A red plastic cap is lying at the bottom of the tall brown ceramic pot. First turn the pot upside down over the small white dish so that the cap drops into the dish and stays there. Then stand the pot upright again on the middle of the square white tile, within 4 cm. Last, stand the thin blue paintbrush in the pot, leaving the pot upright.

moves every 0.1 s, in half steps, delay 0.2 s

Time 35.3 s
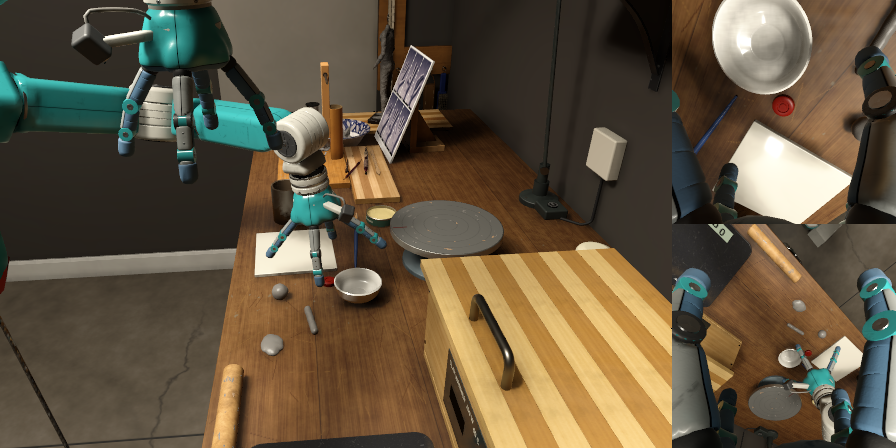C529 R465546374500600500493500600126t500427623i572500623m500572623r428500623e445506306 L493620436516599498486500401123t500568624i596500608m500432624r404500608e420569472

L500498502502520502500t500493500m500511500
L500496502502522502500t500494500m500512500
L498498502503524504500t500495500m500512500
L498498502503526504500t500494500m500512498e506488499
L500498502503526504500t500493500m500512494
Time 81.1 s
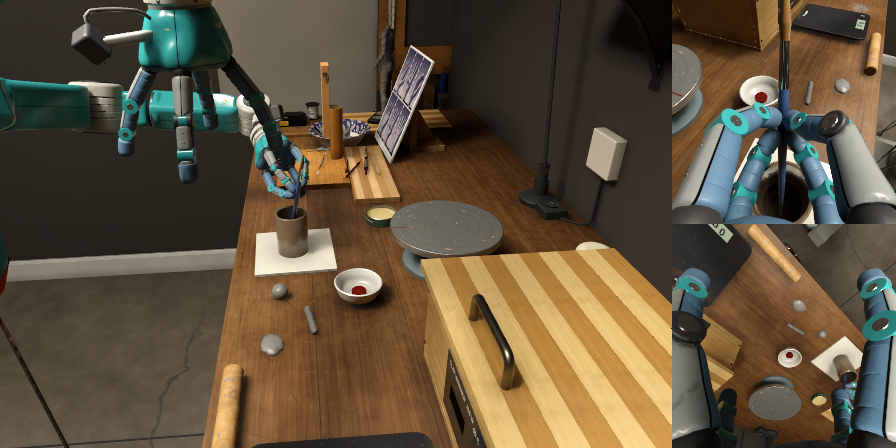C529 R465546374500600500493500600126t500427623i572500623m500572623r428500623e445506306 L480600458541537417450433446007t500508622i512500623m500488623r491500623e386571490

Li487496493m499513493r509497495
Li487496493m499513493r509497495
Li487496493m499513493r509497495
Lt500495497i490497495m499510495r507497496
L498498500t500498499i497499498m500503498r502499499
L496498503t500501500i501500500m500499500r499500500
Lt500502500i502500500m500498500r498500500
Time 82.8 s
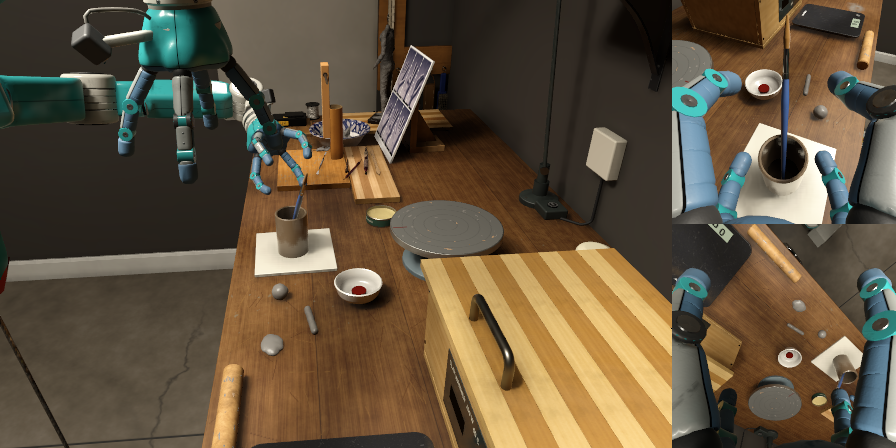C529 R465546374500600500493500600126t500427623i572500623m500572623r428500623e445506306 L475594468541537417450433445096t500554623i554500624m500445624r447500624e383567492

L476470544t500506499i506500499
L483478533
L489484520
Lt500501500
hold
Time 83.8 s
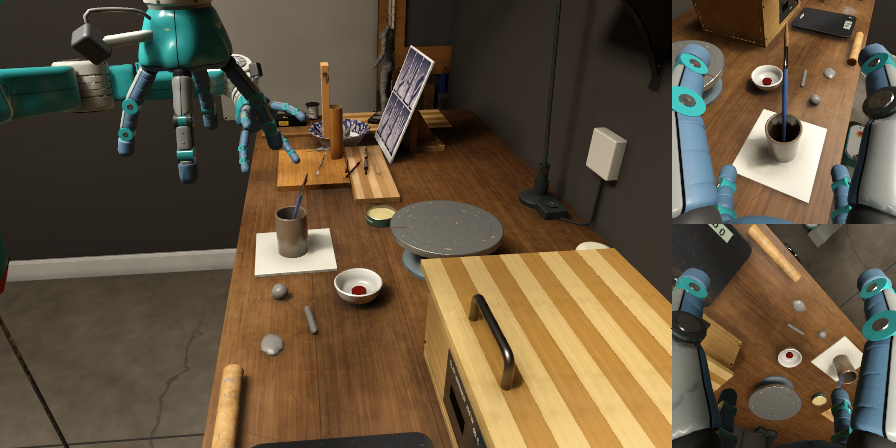C529 R465546374500600500493500600126t500427623i572500623m500572623r428500623e445506306 L469586481541537417449433445126t500573623i573500623m500427623r428500623e381561494

hold
hold
hold
hold
hold
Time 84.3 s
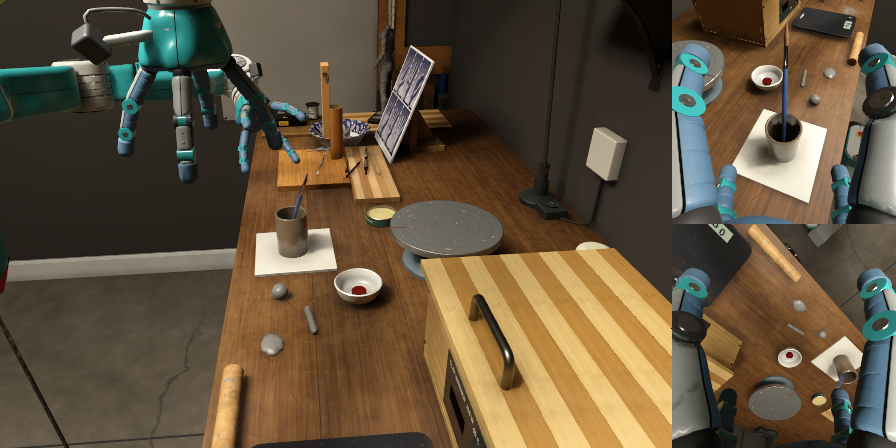C529 R465546374500600500493500600126t500427623i572500623m500572623r428500623e445506306 L469586481541537417450433445126t500573623i573500623m500427623r428500623e381561494

done
